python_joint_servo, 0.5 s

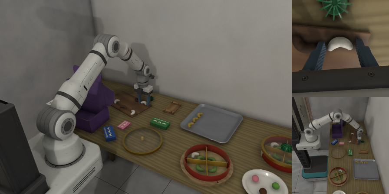R joints 0 56 79 0 44 4, 701 2 21, 1 0 -100, -8 -100 0, 52. Torso joints 519. Base. Camera -420 -696 835, 74 45 -51, 50 -87 -4
arm.servo_j([-0.002, 0.976, 1.386, 0.006, 0.774, 0.078])
arm.gripper.move(0.052)
torso.move(0.519)
base.move(0.000, 0.000, 0.000)

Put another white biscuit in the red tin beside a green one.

arm.servo_j([-0.002, 0.978, 1.384, 0.005, 0.776, 0.078])
arm.gripper.move(0.044)
